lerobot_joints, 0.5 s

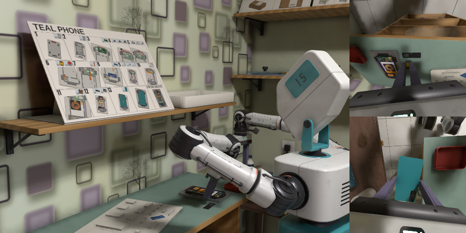R joints 113 23 -115 44 -65 95 -164, 611 -271 55, 0 0 -100, -3 100 0, 78. L joints 128 39 -110 126 -92 71 -72, 449 120 44, 48 -6 -88, -31 92 -23, 12. Torso joints 199. Base. Camera -555 1161 541, 75 -65 -13, -65 -76 1
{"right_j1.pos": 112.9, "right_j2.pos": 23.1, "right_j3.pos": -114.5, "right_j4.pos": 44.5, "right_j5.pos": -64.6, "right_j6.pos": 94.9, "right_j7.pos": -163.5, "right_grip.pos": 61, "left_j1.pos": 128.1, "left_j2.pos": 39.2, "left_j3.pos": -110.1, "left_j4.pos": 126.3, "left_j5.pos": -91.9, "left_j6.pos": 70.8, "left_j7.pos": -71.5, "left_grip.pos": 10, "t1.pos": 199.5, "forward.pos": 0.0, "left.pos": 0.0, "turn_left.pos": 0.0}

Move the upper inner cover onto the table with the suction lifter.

{"right_j1.pos": 112.9, "right_j2.pos": 23.1, "right_j3.pos": -114.5, "right_j4.pos": 44.5, "right_j5.pos": -64.6, "right_j6.pos": 94.9, "right_j7.pos": -163.6, "right_grip.pos": 54, "left_j1.pos": 122.6, "left_j2.pos": 18.1, "left_j3.pos": -109.2, "left_j4.pos": 93.1, "left_j5.pos": -85.6, "left_j6.pos": 76.8, "left_j7.pos": -88.1, "left_grip.pos": 0, "t1.pos": 199.9, "forward.pos": 0.0, "left.pos": 0.0, "turn_left.pos": 0.0}
